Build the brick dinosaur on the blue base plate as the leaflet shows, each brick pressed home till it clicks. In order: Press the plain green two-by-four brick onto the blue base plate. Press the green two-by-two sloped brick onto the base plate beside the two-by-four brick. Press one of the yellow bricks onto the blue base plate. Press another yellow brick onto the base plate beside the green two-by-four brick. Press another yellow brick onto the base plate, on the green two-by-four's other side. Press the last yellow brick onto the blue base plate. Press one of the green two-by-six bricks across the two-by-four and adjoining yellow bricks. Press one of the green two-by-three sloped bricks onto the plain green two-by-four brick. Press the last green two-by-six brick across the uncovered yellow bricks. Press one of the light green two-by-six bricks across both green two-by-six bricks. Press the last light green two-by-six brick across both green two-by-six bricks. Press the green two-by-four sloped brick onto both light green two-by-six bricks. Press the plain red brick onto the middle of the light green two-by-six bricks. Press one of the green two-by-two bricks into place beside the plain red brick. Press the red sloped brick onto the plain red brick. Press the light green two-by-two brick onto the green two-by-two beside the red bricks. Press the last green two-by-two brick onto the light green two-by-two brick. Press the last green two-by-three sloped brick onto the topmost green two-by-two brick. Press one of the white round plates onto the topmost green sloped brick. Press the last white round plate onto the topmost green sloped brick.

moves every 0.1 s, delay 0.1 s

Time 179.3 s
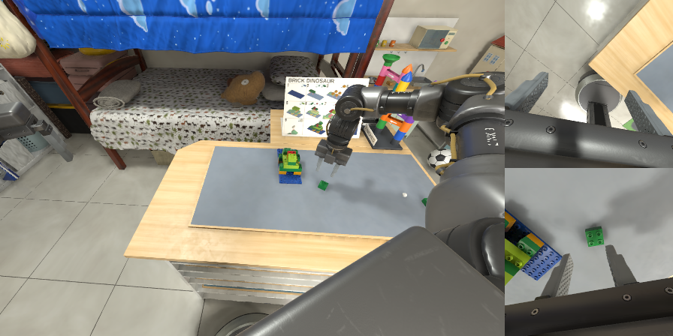C546 R575643376500600500582500442047e613547337 L383574325500600500591500542110e384498262 E474546

R502514499
hold
hold
hold
R499508500
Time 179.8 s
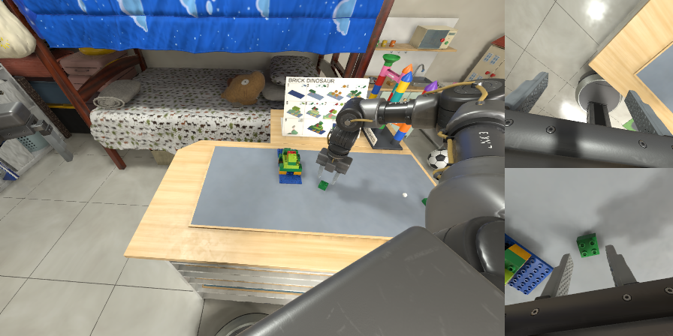C546 R576648376500600500581500442047e613549338 L384574325500600500591500542110e384498262 E474546

R499517500
R500522500
R500520500
R500514500
R500509500
